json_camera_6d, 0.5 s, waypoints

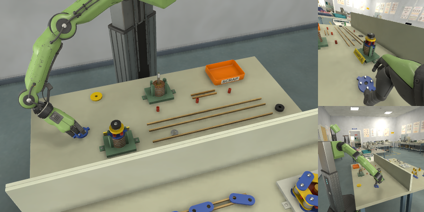R -331 90 1177, 24 43 87, 80 43 -43, 39, tips 16 10 115, 15 83 116, 6 44 74, -10 40 66. Base. Camera 1749, -1 -69 -72
{"arm": {"position": [-0.331, 0.090, 1.177], "rotation": [0.557, -0.795, 0.240, 0.795, 0.427, -0.430], "gripper": 0.039, "thumb": [0.016, 0.010, 0.115], "index": [0.015, 0.083, 0.116], "middle": [0.006, 0.044, 0.074], "ring": [-0.010, 0.040, 0.066]}, "base": [0.000, 0.000, 0.000]}

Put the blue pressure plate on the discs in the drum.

{"arm": {"position": [-0.320, 0.107, 1.211], "rotation": [0.647, -0.743, 0.169, 0.708, 0.503, -0.496], "gripper": 0.038, "thumb": [0.015, 0.010, 0.115], "index": [0.015, 0.084, 0.116], "middle": [0.006, 0.044, 0.074], "ring": [-0.010, 0.040, 0.066]}, "base": [0.000, 0.000, 0.000]}
